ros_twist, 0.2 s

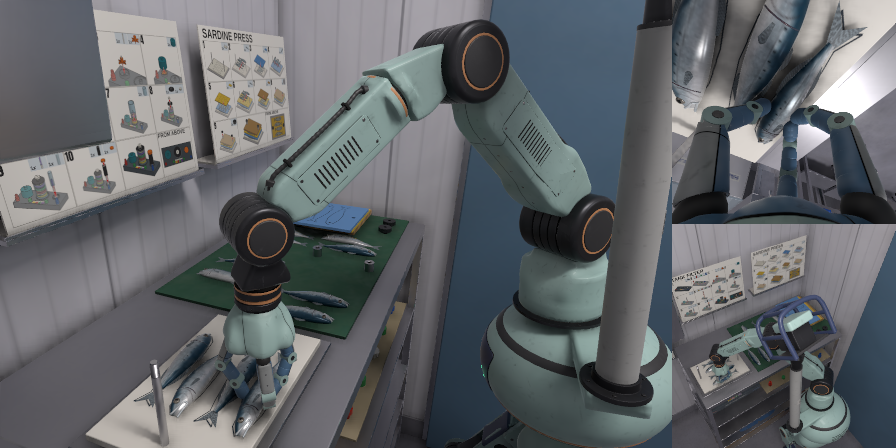R 374 402 939, 0 0 -100, -99 -12 0, 20, tips 0 -25 146, 8 12 142, -6 13 141. Base. Camera 123 815 1381, 31 -88 -36, -94 -35 4

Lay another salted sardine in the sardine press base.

twist: {linear: {x: 0.000, y: 0.000, z: -0.016}, angular: {x: 0.00, y: 0.00, z: 0.00}}
gripper: {position: 0.015}
thumb: {thumb_x: 0.000, thumb_y: -0.057, thumb_z: 0.021}
index: {index_x: 0.045, index_y: 0.045, index_z: 0.021}
middle: {middle_x: -0.041, middle_y: 0.055, middle_z: 0.026}
cmd_vel: {linear: {x: 0.000, y: 0.000}, angular: {z: 0.00}}
